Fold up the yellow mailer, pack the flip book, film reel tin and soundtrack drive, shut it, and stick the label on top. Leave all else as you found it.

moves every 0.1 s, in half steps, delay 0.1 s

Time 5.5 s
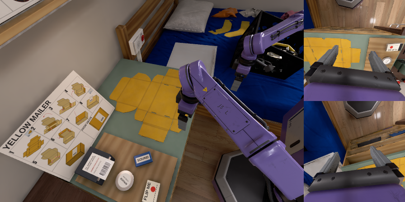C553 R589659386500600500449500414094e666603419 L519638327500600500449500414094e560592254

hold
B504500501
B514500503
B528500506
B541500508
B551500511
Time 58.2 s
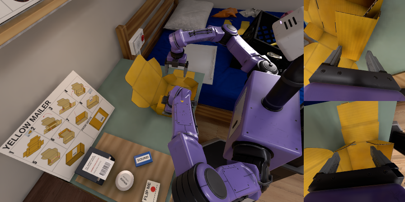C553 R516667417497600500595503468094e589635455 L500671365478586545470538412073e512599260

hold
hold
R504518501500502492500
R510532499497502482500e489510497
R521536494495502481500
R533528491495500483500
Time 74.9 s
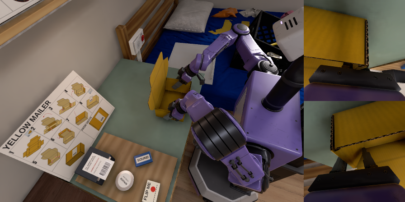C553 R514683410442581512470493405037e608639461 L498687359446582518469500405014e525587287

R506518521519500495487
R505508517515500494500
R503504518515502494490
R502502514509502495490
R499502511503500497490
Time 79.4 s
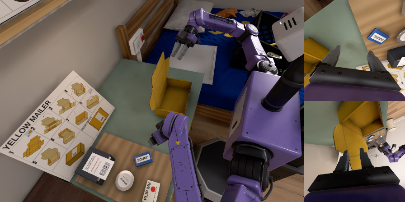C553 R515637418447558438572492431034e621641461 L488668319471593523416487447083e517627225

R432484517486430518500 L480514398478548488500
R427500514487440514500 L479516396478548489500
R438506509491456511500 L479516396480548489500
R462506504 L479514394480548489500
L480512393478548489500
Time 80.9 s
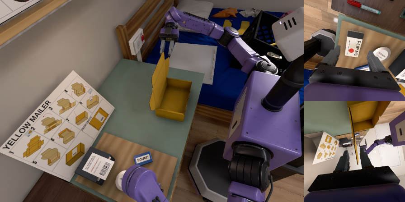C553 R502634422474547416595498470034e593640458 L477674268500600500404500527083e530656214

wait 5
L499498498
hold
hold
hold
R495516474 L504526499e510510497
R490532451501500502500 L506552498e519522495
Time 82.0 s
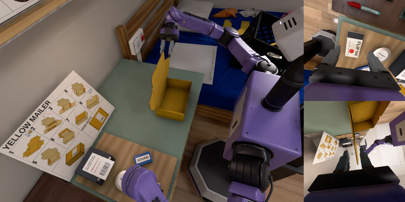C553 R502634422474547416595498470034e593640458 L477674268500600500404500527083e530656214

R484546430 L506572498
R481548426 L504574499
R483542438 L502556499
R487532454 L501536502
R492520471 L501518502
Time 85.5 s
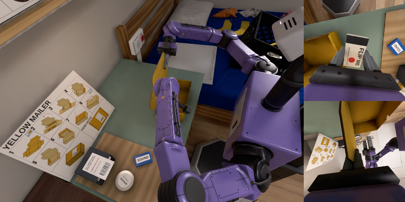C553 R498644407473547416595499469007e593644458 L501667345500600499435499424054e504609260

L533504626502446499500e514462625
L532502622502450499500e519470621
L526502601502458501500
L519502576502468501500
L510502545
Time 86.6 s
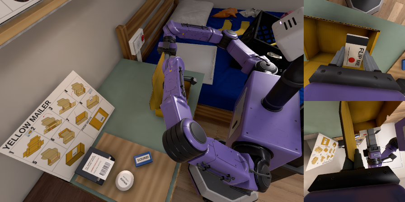C553 R498644407473547416595499469007e593644458 L508668372500600500469500405054e509600289

L494604502e471540516
L496612501e469542517
L498588501
L500558500502500499510
L500528500502500499509
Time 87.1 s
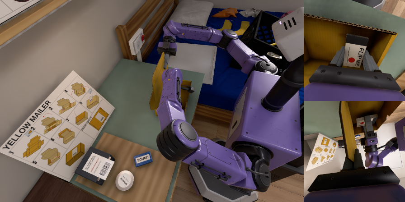C553 R498644407473547416595499469007e593644458 L508685372500600499469499405054e504607292

hold
hold
hold
hold
L500456500
L499410498e522468483
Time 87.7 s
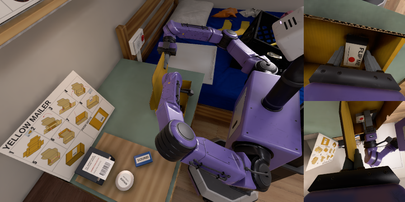C553 R498644407473547416595499469007e593644458 L508688372500600500469500405063e503608292

L500372494e530456475
L498364484e530456467
L490390449e522466438
L478424413e511480407
L470460380498500501500e504496381
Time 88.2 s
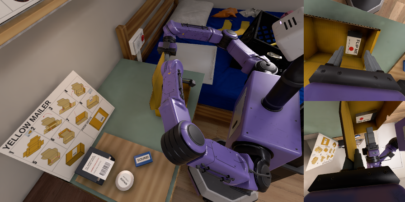C553 R498644407473547416595499469007e593644458 L507668370500600501469501405063e508601286

L466482362e502512366
L462494357e505524362
L458502356498500501531e509536362
L445508362e510546373
L430514370e509556385
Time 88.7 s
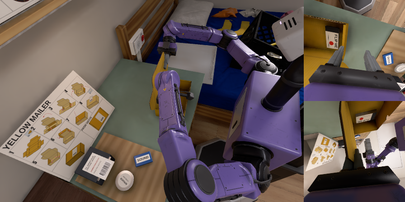C553 R498644407473547416595499469007e593644458 L500663345500600501469501405063e508603261

L418518378498500499500e510560402
R500500500 L409522382e509564414
L405522383e510564424
L403524384e512562432
L401524384e512560440
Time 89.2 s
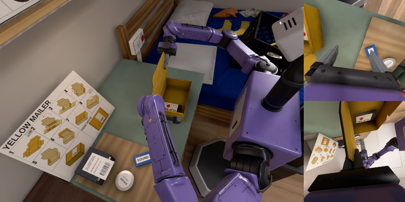C553 R498644407473547416595499469007e593644458 L484666321500600501469501405094e510615241

L401524384e513556449
L402524386e511554457
L401524384
L401524384
L404524388
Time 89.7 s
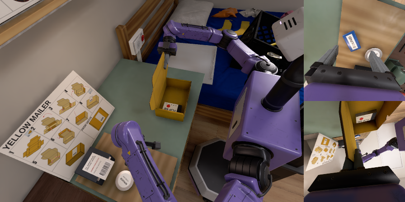C553 R498644407473547416595499469007e593644458 L465670300500600501469501405094e512626231

L422520406
L443516429
L465508458
hold
L493502491
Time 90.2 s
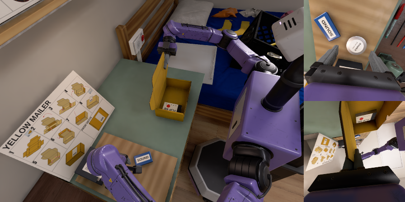C553 R498644407473547416595499469007e593644458 L450673283500600500469500405094e513630228

hold
hold
hold
L502528499
L504556499
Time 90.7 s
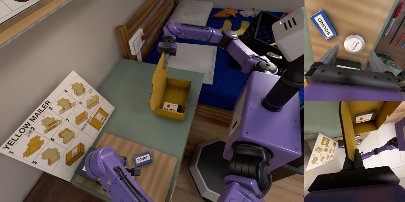C553 R498644407473547416595499469007e593644458 L449673282500600500469500405094e513630228

L504574499
L502576499
L502558499
L500538500
hold
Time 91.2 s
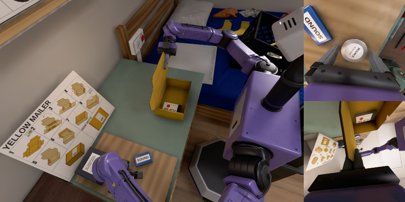C553 R498644407473547416595499469007e593644458 L450686282500600500469500405094e513634227

L500508500
hold
L500500500500500500478
hold
hold
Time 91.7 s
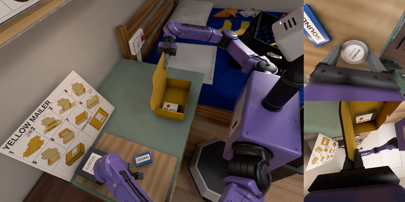C553 R498644407473547416595499469007e593644458 L450688282500600500469500405078e513635227

hold
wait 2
L502452501500500500490e499494502
L505408505
L518378520
L537380542
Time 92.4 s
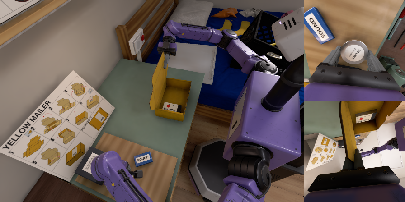C553 R498644407473547416595499469007e593644458 L450680282500600500469500405078e513634227

L561412570
L582446593
L594476607
L600490613e491464527
L603498616
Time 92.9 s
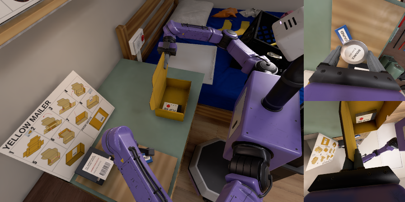C553 R498644407473547416595499469007e593644458 L463666297499600499469499405078e513625230

L603500616
L606500618
L606500618e484448561
L604502618
L600502619
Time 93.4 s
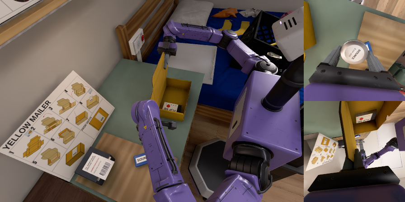C553 R498644407473547416595499469007e593644458 L483665320499600499469499405078e511615239

L593504625e484444598
L582504631e484448613
L570504640e486456627
L559506645e488464636
L552506649e494474643
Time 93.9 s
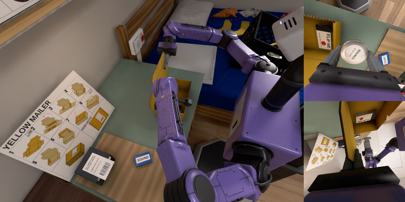C553 R498644407473547416595499469007e593644458 L500666344500600499469499405078e508604259

L548508651e499482646
L546508651e508492645
L545508652e516500647
L543508652e524510645
L542506648e531518641
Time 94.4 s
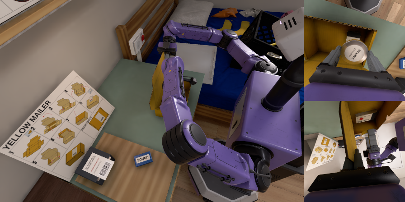C553 R498644407473547416595499469007e593644458 L509667373500600499469499405078e508600288

L535506623e530522614
L528506592e524520585
L518504555
hold
L503500512
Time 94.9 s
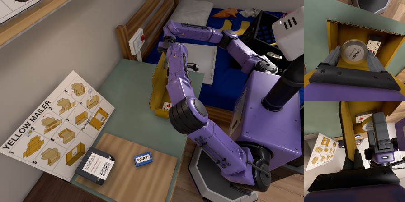C553 R498644407473547416595499469007e593644458 L515668393500600499469499405078e514604309

hold
hold
hold
L498536501500498500500
L496574501
L496604501e479536512
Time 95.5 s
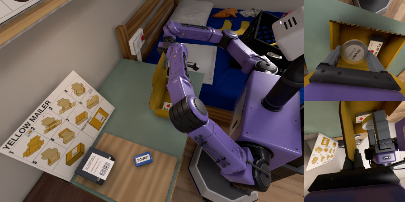C553 R498644407473547416595499469007e593644458 L515669394500600500469500405078e514604311

L498610501e477540513
L500588500e480534512
L500558500502500499510
L500530500
hold
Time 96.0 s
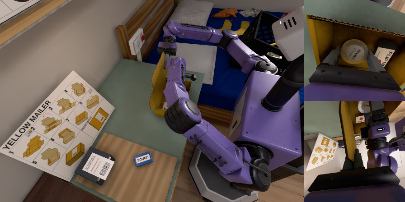C553 R498644407473547416595499469007e593644458 L514687394500600500470500405088e510611313

hold
hold
hold
L502452499
L501404498e518466484
L498366492e524452475
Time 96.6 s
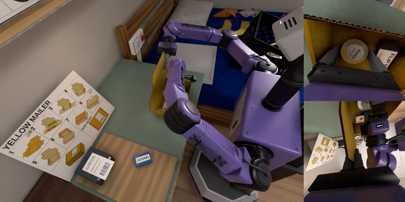C553 R498644407473547416595499469007e593644458 L514688394500600500470500405088e510611313

L494360477500498500500e521450465
L485390440498490501500e509450435
L474430401498482501500e495454402
L466464370498476501500e486462375
L461484355500474500500e484472361
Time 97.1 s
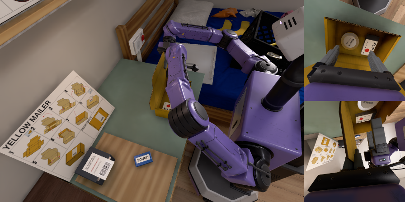C553 R498644407473547416595499469007e593644458 L512665387500600500474500403088e513601303

L460496349499474498500e488484354
L461500347499474498490e494494354
L461502347498474499500e503504354
L461502347498474499500e509512356
L455506348498472499500e513524359
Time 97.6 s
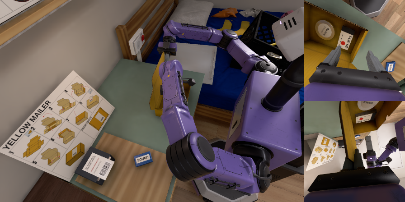C553 R498644407473547416595499469007e593644458 L504663359500600501491501400078e510598275

L446510353498474499500e515534367
L430520362498474501500e512546380
L418528371498476501500e508554396
L408534378498476499500e506560409
L404538381498476499500e505562422
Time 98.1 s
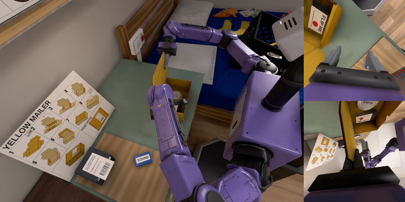C553 R498644407473547416595499469007e593644458 L492665331500600501509501400078e512605249

L400538381498476499500e507564429
L403538384496476501500e507562438
L419532404496480501500
L441524429498486501500
L465516458498492501500
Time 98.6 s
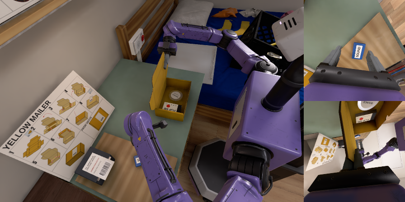C553 R498644407473547416595499469007e593644458 L474671309500600501525501403078e514617235

L481508478
hold
hold
hold
hold
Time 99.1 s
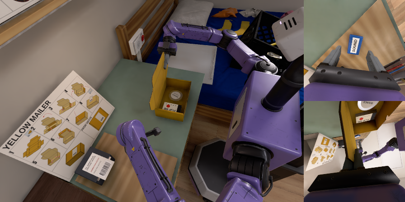C553 R498644407473547416595499469007e593644458 L469673304500600500528500404078e514619233

L502526499
L502552499
L502572499
L500574500
L500558500
L500538500
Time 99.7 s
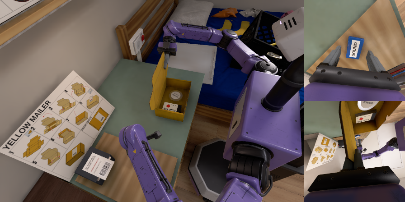C553 R498644407473547416595499469007e593644458 L469682304500600500528500404078e513622233

hold
L502508499
hold
L500500500500500500464
hold
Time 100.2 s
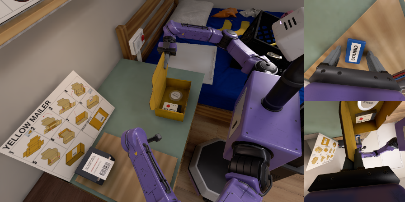C553 R498644407473547416595499469007e593644458 L469687304500600500528500404078e512623232

hold
L500500500
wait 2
L500454500500500500490e506492498
L503410503e511476503
L517380518500504500500e514456513
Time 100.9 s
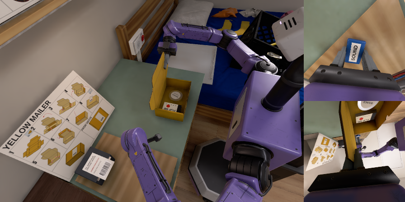C553 R498644407473547416595499469007e593644458 L469686304500600500528500404049e512623232

L536380538500510500500e513442525
L558410565500518500500e506440538
L577442589500524500500e499442548
L591470601500528500500e493446558
L597484608500530500500e489448565
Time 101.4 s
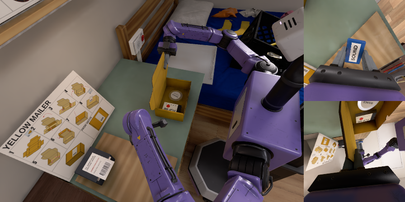C553 R498644407473547416595500469007e593644458 L476666312500600500521500402049e514613237

L596492612500530500500e488450574
L593494617501530498500e485452587
L585496624501532498500e484456600
L574498631501532498500e482462613
L561500637502532499500e483470623
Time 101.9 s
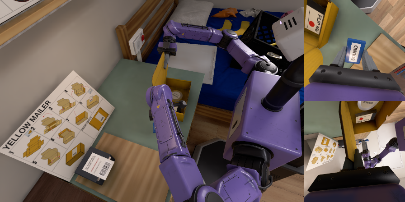C553 R498644407473547416595500469007e593644458 L494664334499600499501499400049e512603253

L550500642502532499500e483480632
L543500646502532499500e486490637
L538502643502532499500e492500633
L531502618502528499500
L523502589504520499500
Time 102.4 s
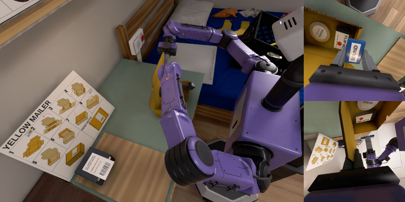C553 R498644407473547416595499469007e593644458 L505664361500600499479499402049e509598278

L513500553504512499500
hold
hold
hold
L501500502
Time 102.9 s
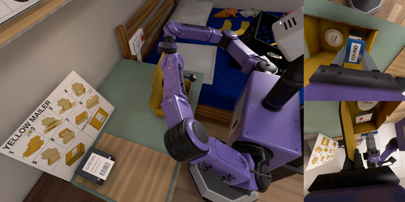C553 R498644407473547416595499469007e593644458 L508664372500600500470500404049e510599289

hold
L500506500
L500536500500502500500
L500572500e479524508
L500600500e472536512
L499608498500502500500e471540514
